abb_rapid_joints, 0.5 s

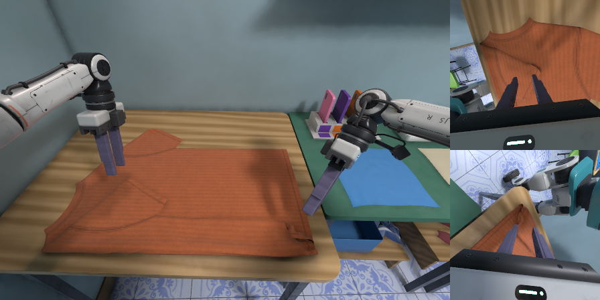R joints 87 41 -100 72 -53 91 -21, 442 -190 895, -45 42 -79, -59 52 62, 40. L joints 82 29 -76 43 82 -108 104, 550 325 900, -29 0 -96, 96 1 -29, 40. Torso joints 355. Base. Head 2 42. Camera 153 3 1331, 74 3 -67, 4 -100 0
T_ROB_R: MoveAbsJ [86.5,41.1,-99.5,71.7,-52.7,90.5,-21.5], vmax, fine, tool0;
T_ROB_R: g_MoveTo 40.1;
T_ROB_L: MoveAbsJ [81.7,29.1,-75.9,43.4,81.8,-107.9,104.3], vmax, fine, tool0;
T_ROB_L: g_MoveTo 39.5;
Set_torso [355.0];
Set_base [0.0,0.0,0.0];
Set_head [2.2,42.1];

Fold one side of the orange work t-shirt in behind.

T_ROB_R: MoveAbsJ [87.3,41.6,-99.7,73.9,-53.5,89.6,-19.8], vmax, fine, tool0;
T_ROB_R: g_MoveTo 35.1;
T_ROB_L: MoveAbsJ [81.9,29.1,-75.8,43.3,81.8,-108.3,104.3], vmax, fine, tool0;
